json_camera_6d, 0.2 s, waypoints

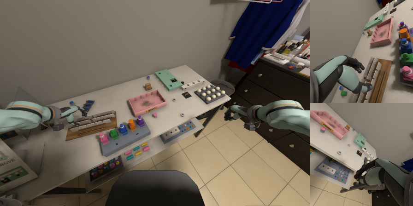R 358 79 504, 0 65 76, -17 -75 64, 0, tips 13 43 103, 22 40 103, 4 36 100. L -363 81 504, 1 65 76, -17 75 -64, 40, tips 13 -13 104, 20 -66 105, 5 -66 105. Base. Head 0 45. Camera 616, 0 -65 -76
{"right": {"position": [0.358, 0.079, 0.504], "rotation": [-0.985, 0.130, -0.113, -0.172, -0.749, 0.640], "gripper": 0.000, "thumb": [0.013, 0.043, 0.103], "index": [0.022, 0.040, 0.103], "middle": [0.004, 0.036, 0.100]}, "left": {"position": [-0.363, 0.081, 0.504], "rotation": [0.985, 0.128, -0.116, -0.173, 0.750, -0.638], "gripper": 0.040, "thumb": [0.013, -0.013, 0.104], "index": [0.020, -0.066, 0.105], "middle": [0.005, -0.066, 0.105]}, "base": [0.000, 0.000, 0.000], "head": [0.001, 0.786]}

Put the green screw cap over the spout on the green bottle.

{"right": {"position": [0.359, 0.079, 0.505], "rotation": [-0.985, 0.129, -0.114, -0.172, -0.749, 0.640], "gripper": 0.000, "thumb": [0.009, 0.036, 0.104], "index": [0.023, 0.039, 0.103], "middle": [0.004, 0.041, 0.103]}, "left": {"position": [-0.362, 0.081, 0.504], "rotation": [0.985, 0.129, -0.115, -0.173, 0.750, -0.638], "gripper": 0.040, "thumb": [0.013, -0.013, 0.104], "index": [0.020, -0.066, 0.105], "middle": [0.005, -0.066, 0.105]}, "base": [0.001, 0.010, -0.051], "head": [0.002, 0.786]}
